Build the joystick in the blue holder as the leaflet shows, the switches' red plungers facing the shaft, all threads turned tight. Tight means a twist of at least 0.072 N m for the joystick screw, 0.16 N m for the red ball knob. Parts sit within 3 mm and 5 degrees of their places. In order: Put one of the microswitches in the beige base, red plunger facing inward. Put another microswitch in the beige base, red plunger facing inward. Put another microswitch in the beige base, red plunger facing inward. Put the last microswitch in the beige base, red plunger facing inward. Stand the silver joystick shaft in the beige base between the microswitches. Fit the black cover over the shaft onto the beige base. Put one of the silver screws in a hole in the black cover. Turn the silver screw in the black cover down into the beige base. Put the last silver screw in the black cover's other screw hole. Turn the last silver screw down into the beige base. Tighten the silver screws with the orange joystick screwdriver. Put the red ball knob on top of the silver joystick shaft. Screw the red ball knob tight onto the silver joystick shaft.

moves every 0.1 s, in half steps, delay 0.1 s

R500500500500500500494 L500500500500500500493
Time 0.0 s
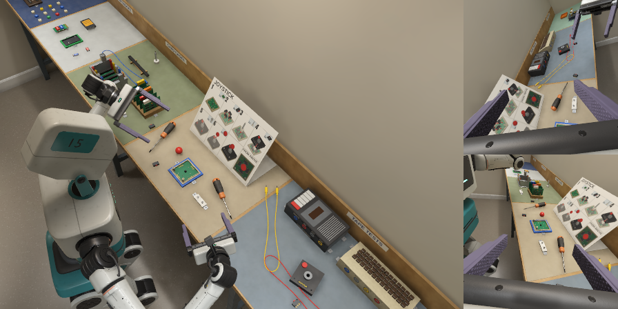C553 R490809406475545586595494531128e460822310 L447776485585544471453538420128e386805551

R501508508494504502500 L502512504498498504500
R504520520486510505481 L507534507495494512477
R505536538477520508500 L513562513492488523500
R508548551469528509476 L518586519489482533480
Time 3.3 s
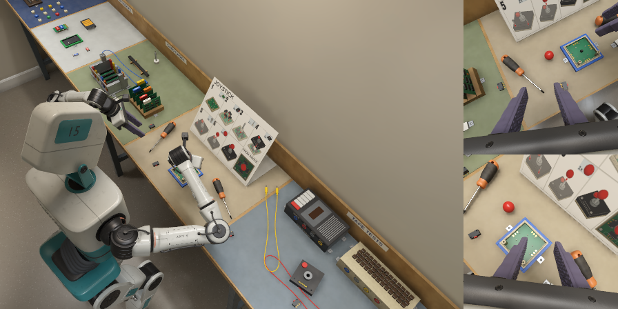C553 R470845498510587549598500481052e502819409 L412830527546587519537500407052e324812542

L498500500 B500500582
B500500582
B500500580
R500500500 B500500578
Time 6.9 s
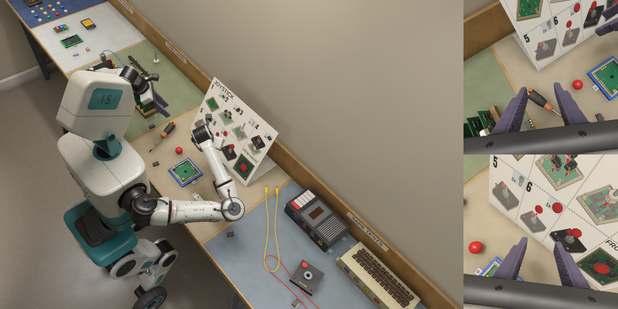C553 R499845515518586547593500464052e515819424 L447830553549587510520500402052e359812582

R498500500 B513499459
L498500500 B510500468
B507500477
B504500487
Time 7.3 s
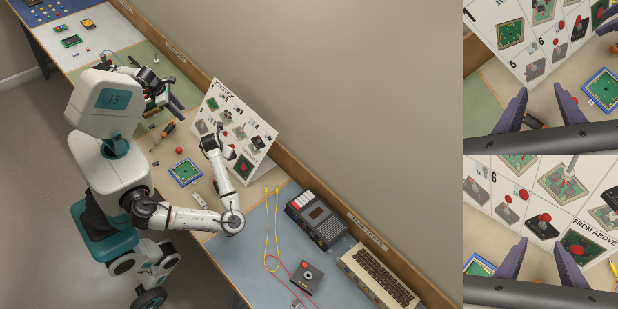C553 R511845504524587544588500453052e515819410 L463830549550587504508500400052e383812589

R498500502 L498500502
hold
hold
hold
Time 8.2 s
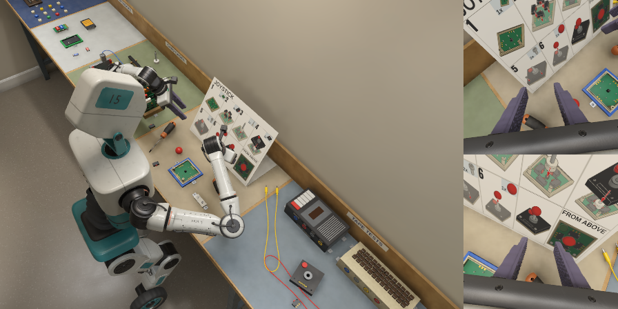C553 R514845497525588541584502446052e514819402 L463825549548587513509510401052e389802589

R544504400493534511500 L449494508522532518500e454444502
R545502396493536511500 L436536505499546516500e389498517
R545504396493538511500 L420558499481546508500
R547504396493538509500 L411558489472540498500
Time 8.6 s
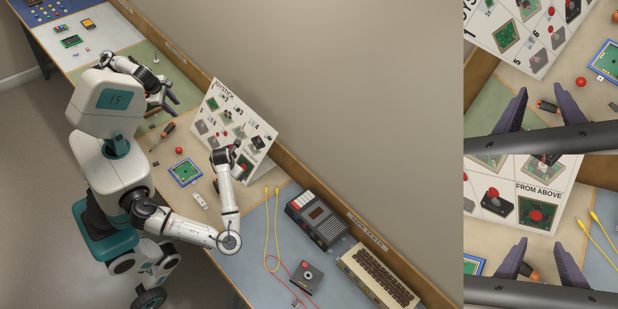C553 R524846475526592530567505426052e510817385 L451827550541591510481519404052e369799590

R548504398493536507500 L408552486471532492500
R544504400493536507500 L411546489473528492500
R544504400492536505500 L421552511480534498500
R547504396492538503500 L431564536490544501500
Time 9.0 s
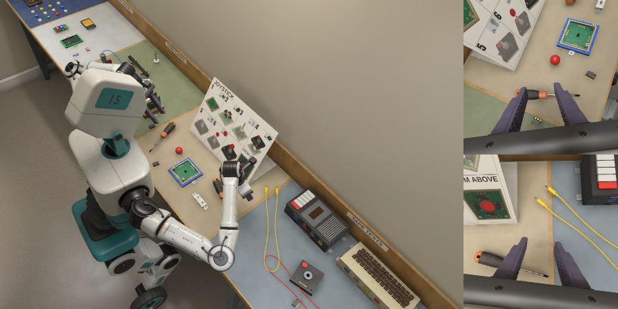C553 R534847453528594518543504410052e504814371 L431838547544588481458502409052e330803578

R549506394492538503500 L447570557498552502500
R547506394494538501500 L462570569506556505500
R547506396494540499500 L475558562509550507500
R547504396494540499500 L486542547508536505500
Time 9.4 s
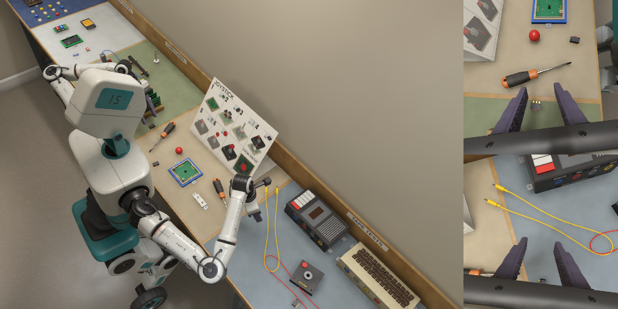C553 R544848432530595507520501402052e498812363 L421851558534588467431499428052e324802574

R547504394494540499500 L494522527506520503500
R547506392494540497500 L499508510
R547506394494538495500
R547506394493538493500 L500500500
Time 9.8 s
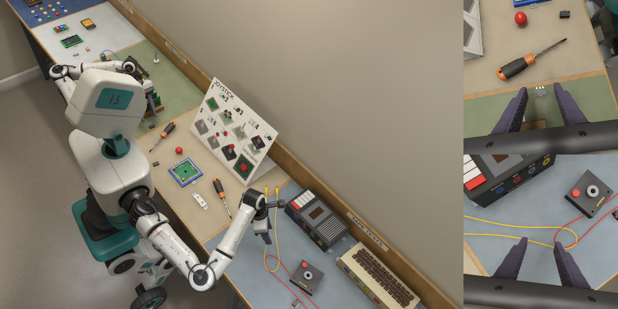C553 R555849406531595492485497401052e490808354 L419857564526590464419500441052e328803577

R547506394493540491500
R547508394495540490500
R547508394495540488500
R547510396495540486500
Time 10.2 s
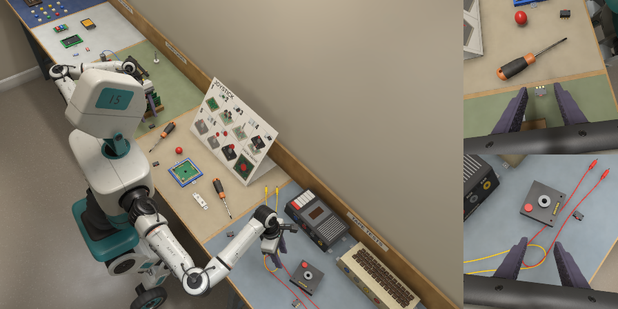C553 R566851383532592479457495410052e487807351 L419857564526590465419500441052e328803577

R546514398495538486500
R544518402495538484500
R536520423495532486500
R524522450495524488500
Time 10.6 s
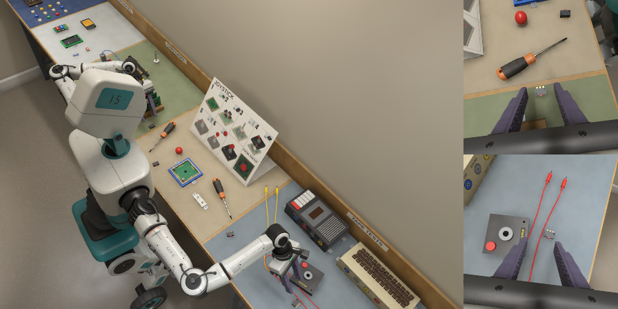C553 R575854363534589468435498424052e486807351 L419857564526590465419500441052e328803577

R512514477497512492500
R503506492
hold
R500500502500500500500
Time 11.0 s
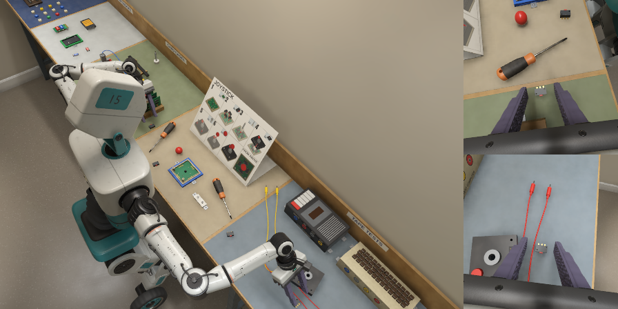C553 R578857356534586463426500432052e487807351 L419857564526590465419500441052e328803577

hold
hold
R496516498 L502516500
R494534497500502500493 L506534501500500498493
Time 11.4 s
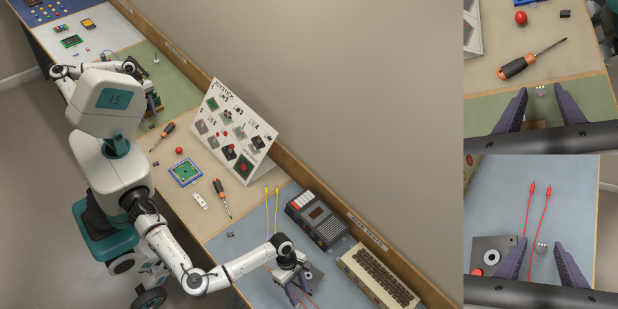C553 R578857356534586463426500432052e487807351 L419857564526590465419500441052e328803577

R496544494 L508542497
R499544492500500500486 L508544495500500500486
R503540492 L505540494
R505532492 L504532496
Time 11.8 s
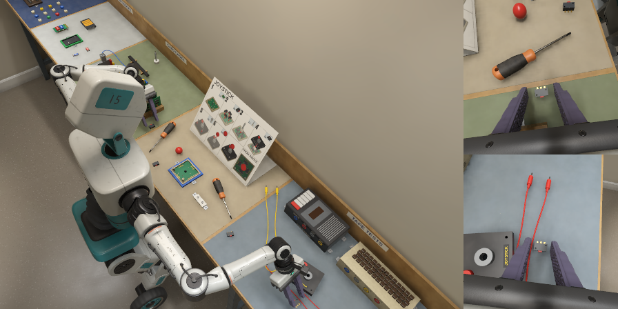C553 R577866355534586462426500433038e486807350 L421866564526590464419500441037e329804577

R504518496 L504518498
hold
hold
R500500500500500500462 L498500500500500500462
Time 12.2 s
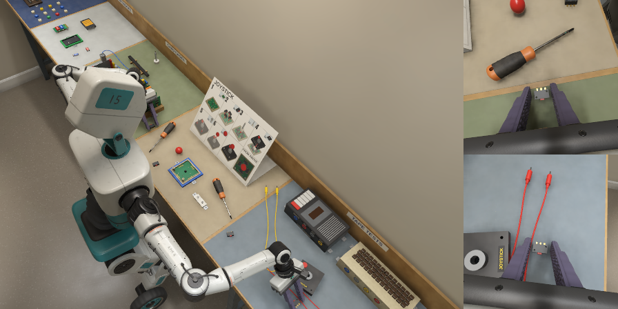C553 R578870354534586462426500433038e486807350 L422870563526590464419500441038e330804578

hold
hold
hold
hold
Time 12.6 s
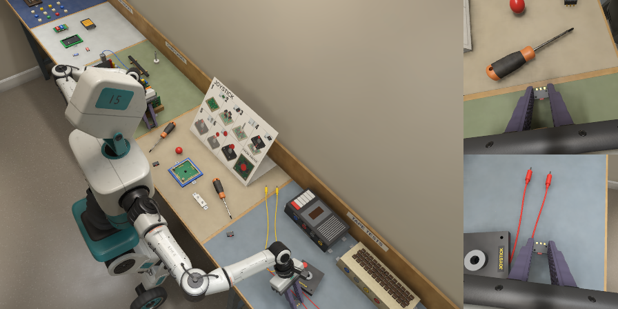C553 R578870354534586462426500433027e486807350 L421870563526590464419500441027e329804577

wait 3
R498478504500496500500
R495454508500492502500
R484432523502484506500 L500500500
R472424545503476508500
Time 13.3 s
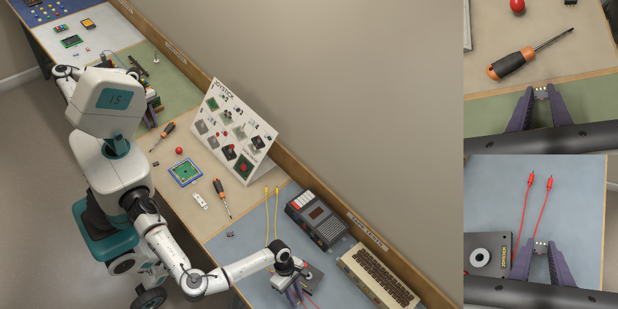C553 R577863355535587464429499430026e484806349 L421870563526590464419500441027e329804577

R459430564503474508500
R448442575505474510500
R443456581505472510500
R441466585505472508500
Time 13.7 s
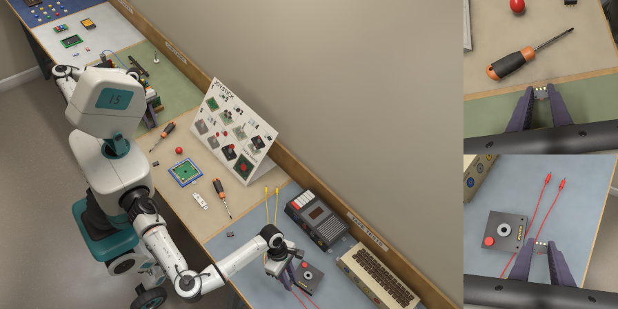C553 R567848370536589473444498417026e481802347 L421870563526590464419500441027e330804577

R437474590502474506500
R437478592502476506500
R437484592504476506500
R437488592504476506500
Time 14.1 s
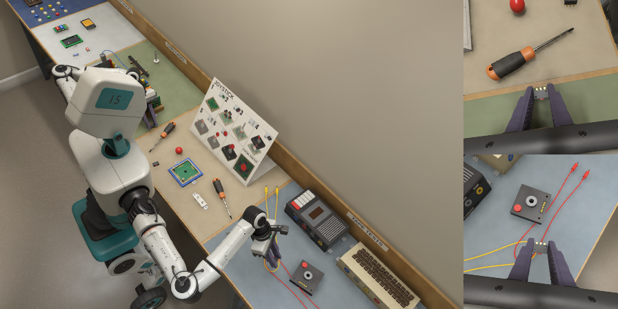C553 R555843386537591481460497408026e480802347 L421870563526590464419500441027e330804577

R436490594504478504500
R436492594504478504500
R436496594502478504500
R436498594502478502500e545518536 Le500502500
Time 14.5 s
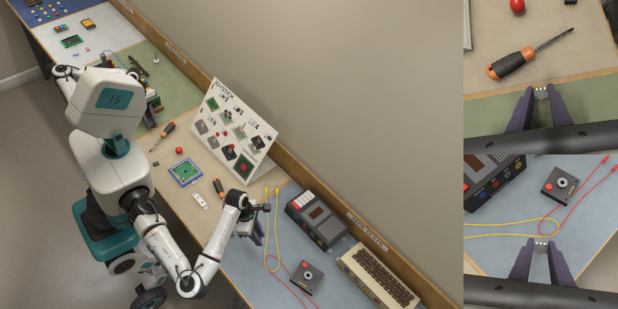C553 R540840408538592490478499402026e487806352 L421870563526590464419500441027e330804577

R436498594504478502500e548514542
R436498594504478502500e555514556
R436502594502478502500e557508559
R438502594502478502500e554490564
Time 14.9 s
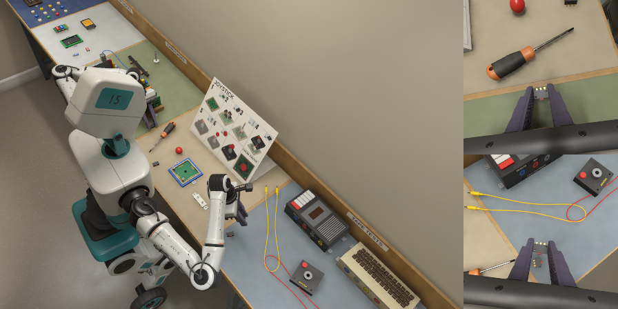C553 R527840426539592497493500400026e496809359 L421870563526590464419500441027e329805577

R435502592502478500500e548478566 Le500496500
R435502592504478500500e544468571 Le500502500
R435502592504478500500e538456575
R435504592502478500500e535448581
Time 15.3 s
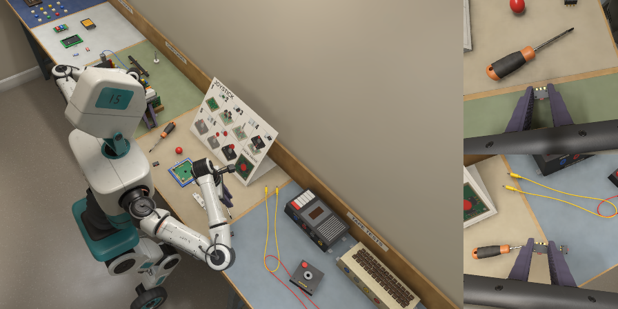C553 R511840448539592506511501401026e509802379 L421870563526590464419500441027e329805577

R435506592502476498500e527442586
R435508592504476498500e518440589
R435510590504478498500e512450597
R435512592504476498500e504452600
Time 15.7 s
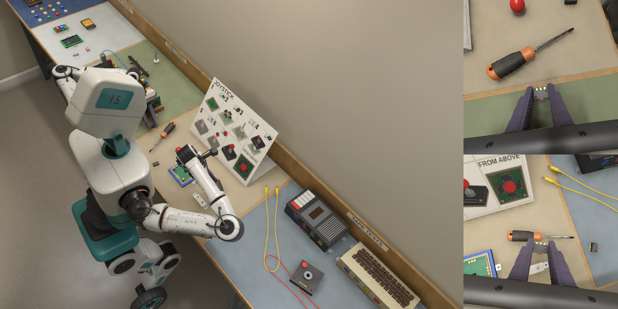C553 R497842468540591513528502404026e513789401 L421870563526590464419500441027e329805577

R437514592504476498500e497464605
R437518590504476496500e493482609
R437524590503474494500e489496609
R441532587503472494500e483506604
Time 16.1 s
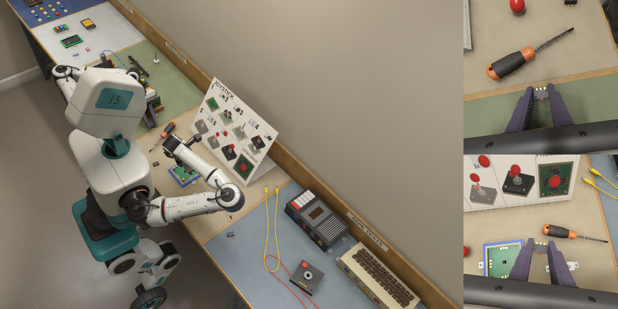C553 R485845485540589521542502409026e512784419 L421870563526590465419500441027e329805577

R446546579503472494500e481518590
R455558566503474492500
R473556538503482494500
R489544515502490498500
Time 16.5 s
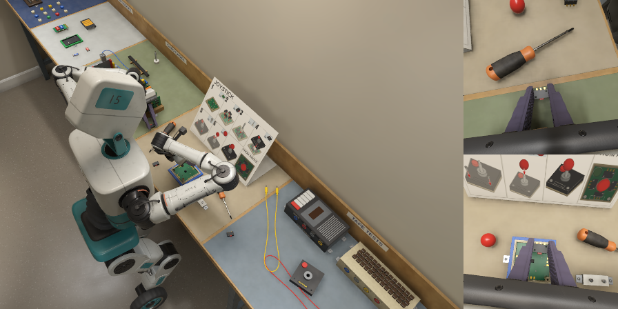C553 R473854502540587530560500420026e508787440 L421870563526590464419500441027e329805577

R498526502
hold
hold
hold
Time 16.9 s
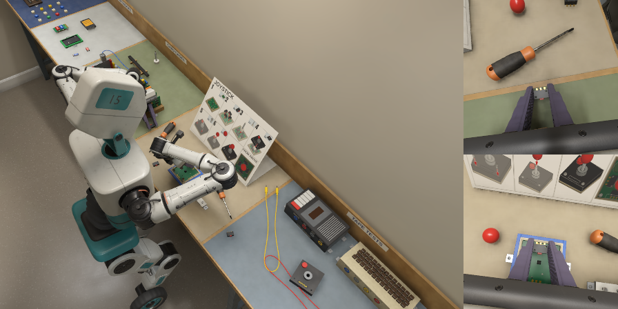C553 R472861504540586532563500422026e508790443 L421870563526590464419500441027e329805577

R504512500
R506522498
R504526498
R502524500
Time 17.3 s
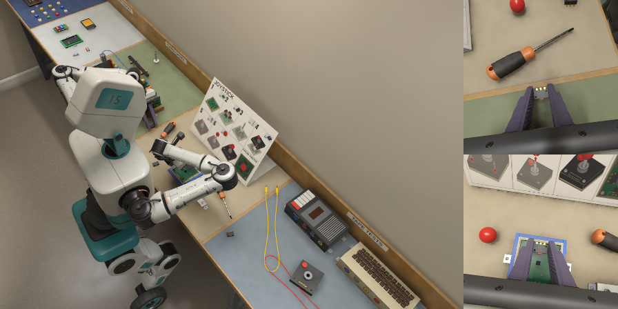C553 R473864503540586532563500422026e508793442 L421870563526590464419500441027e329805577

R500520500500502500500
R500514500500502500510
R500508500500500500508
hold
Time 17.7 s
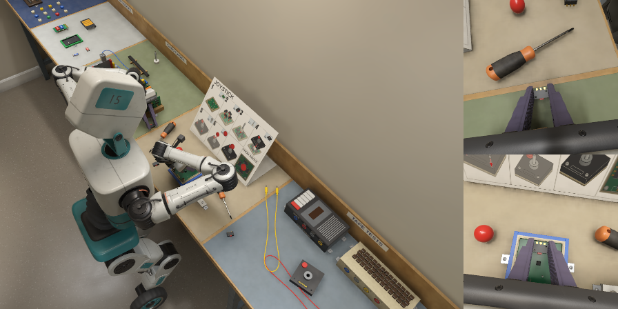C553 R473868503540586532562500422026e508795443 L421870563526590464419500441027e329805577

hold
hold
hold
R500480500 L502480496
R502458496502504502500 L507460489
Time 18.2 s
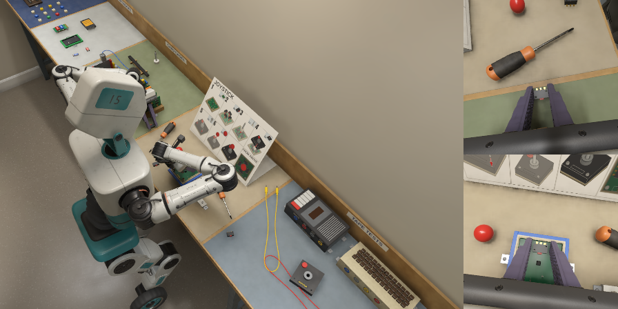C553 R473868503540586532563500422034e508795443 L421870563526590464419500441027e329805577

R514448473507524513503e512474455 L523450468
R528452447510546527504 L539448444500498500500
R542466426513556533500 L550458428
R549480414511560531506 L553472419
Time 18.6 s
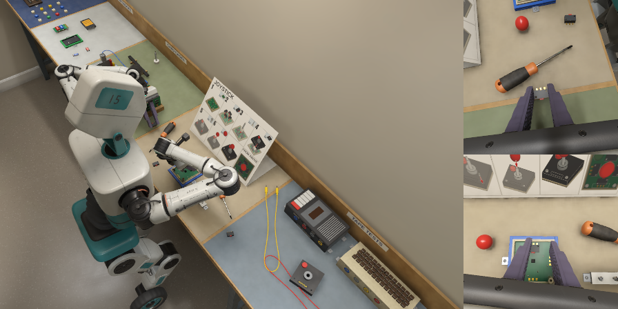C553 R477857496535589528542512410039e513792427 L428859555526590465420500440027e337806582

R552488407508560529500 L557482417
R552494405506558528500 L559488417498498498500
R552498405506558526500e486518361 L559492415
R552498405504558524504e473514370 L557496415e612520519
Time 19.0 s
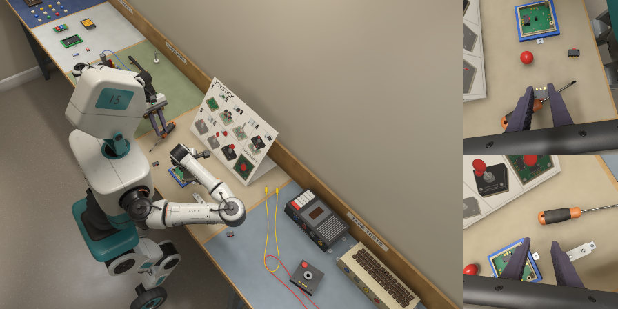C553 R488855476525594521495523403040e514796396 L440855536527590465420500440027e357809589

R552500405502556522500e462518377 L557500415500498500500
R554502405500556520500e454520385 L557502415
R554504405500558520500e448520402 L557502415
R552506405498558520504e445514414 L559504417
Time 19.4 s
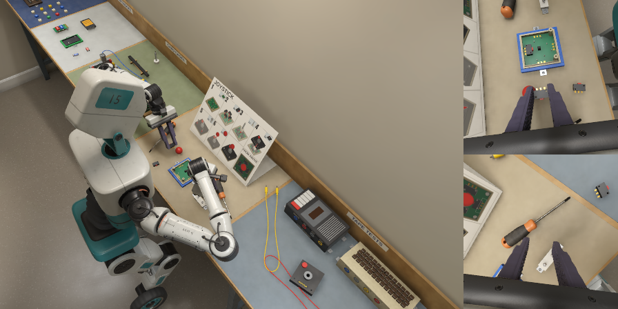C553 R500855455517598514451521415044e504800370 L453855518526590465421500439027e384812589

R552508405496560518500 L559506417500498498500
R552510407495562516500 L557510417
R549520410493564517500 L554520421500498498500
R545526418491562517503 L548530430
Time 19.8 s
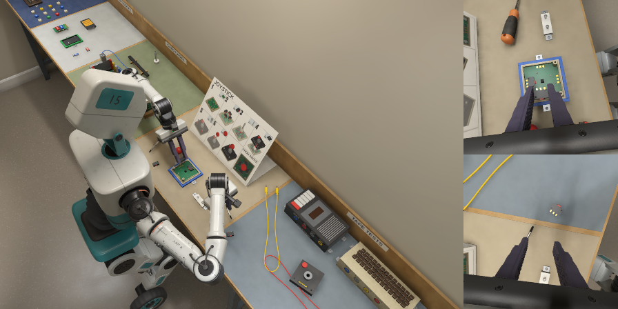C553 R510856437508599508420511441048e495803359 L464856502527590466421500438027e403813584

R531528443493550511500 L530536455
R517528466493536507500 L512534481
R507518485494518502500 L502520496
hold
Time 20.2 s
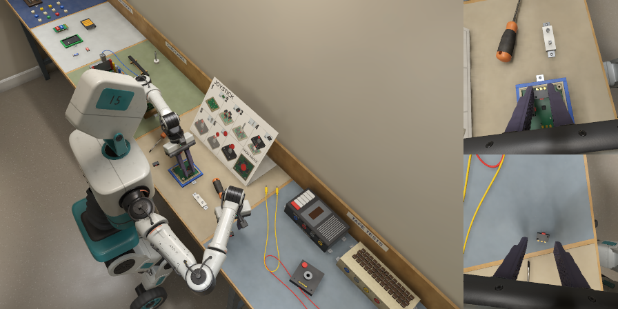C553 R517862424500600501403500475051e490805354 L471863491528590466422501438027e414817577

hold
L500500502
hold
hold
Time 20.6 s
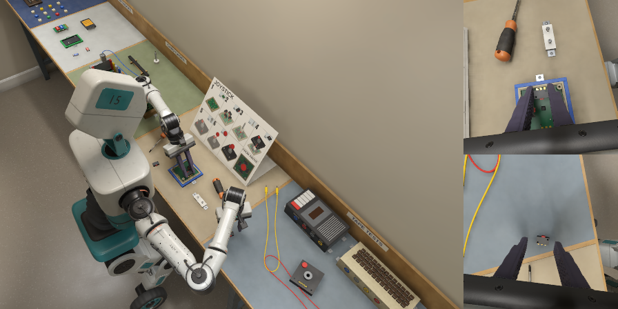C553 R517863423500600500403500477051e490805354 L471864491528590466422500438027e414817577

R494516502502502500494 L500508500
R492532501502502500486 L498516502500498500500
R494538501 L498518502
R498532500 L500514500
